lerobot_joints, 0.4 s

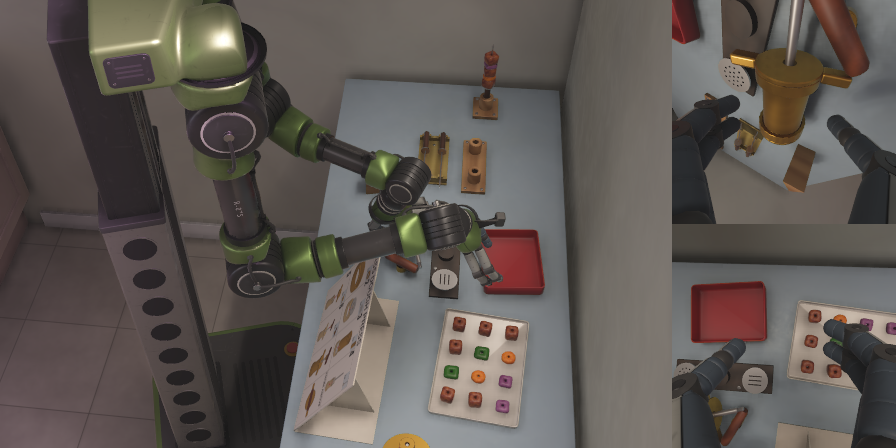R joints 2 -5 105 -142 70 -97, 552 -180 944, 49 -8 -87, -17 -99 0, 74, tips 0 -46 145, 12 45 147, -12 45 146. L joints -38 7 79 -1 -111 47, 430 37 843, 36 34 -87, -93 3 -37, 83, tips 0 51 145, 12 -49 146, -12 -50 147. Torso joints 750. Base. Camera 89 -1247 2409, 9 64 -76, 98 -18 -3
{"right_j1.pos": 1.7, "right_j2.pos": -5.1, "right_j3.pos": 105.2, "right_j4.pos": -141.5, "right_j5.pos": 69.7, "right_j6.pos": -96.5, "right_grip.pos": 59, "right_thumb_x.pos": 0.0, "right_thumb_y.pos": -46.0, "right_thumb_z.pos": 145.1, "right_index_x.pos": 11.5, "right_index_y.pos": 44.9, "right_index_z.pos": 146.8, "right_middle_x.pos": -11.5, "right_middle_y.pos": 45.5, "right_middle_z.pos": 146.4, "left_j1.pos": -38.2, "left_j2.pos": 7.3, "left_j3.pos": 78.6, "left_j4.pos": -1.4, "left_j5.pos": -111.1, "left_j6.pos": 47.1, "left_grip.pos": 66, "left_thumb_x.pos": 0.0, "left_thumb_y.pos": 50.7, "left_thumb_z.pos": 145.0, "left_index_x.pos": 11.5, "left_index_y.pos": -49.0, "left_index_z.pos": 146.5, "left_middle_x.pos": -11.5, "left_middle_y.pos": -50.0, "left_middle_z.pos": 146.6, "t1.pos": 750.1, "forward.pos": 0.0, "left.pos": 0.0, "turn_left.pos": 0.0}

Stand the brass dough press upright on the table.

{"right_j1.pos": 1.7, "right_j2.pos": -5.1, "right_j3.pos": 105.2, "right_j4.pos": -141.5, "right_j5.pos": 69.7, "right_j6.pos": -96.5, "right_grip.pos": 59, "right_thumb_x.pos": 0.0, "right_thumb_y.pos": -46.1, "right_thumb_z.pos": 144.8, "right_index_x.pos": 11.5, "right_index_y.pos": 45.1, "right_index_z.pos": 147.1, "right_middle_x.pos": -11.5, "right_middle_y.pos": 45.5, "right_middle_z.pos": 146.4, "left_j1.pos": -38.3, "left_j2.pos": 7.9, "left_j3.pos": 77.0, "left_j4.pos": -2.0, "left_j5.pos": -110.7, "left_j6.pos": 47.5, "left_grip.pos": 64, "left_thumb_x.pos": 0.0, "left_thumb_y.pos": 48.3, "left_thumb_z.pos": 145.0, "left_index_x.pos": 11.5, "left_index_y.pos": -47.2, "left_index_z.pos": 146.4, "left_middle_x.pos": -11.5, "left_middle_y.pos": -47.8, "left_middle_z.pos": 146.6, "t1.pos": 750.1, "forward.pos": 0.0, "left.pos": 0.0, "turn_left.pos": 0.0}
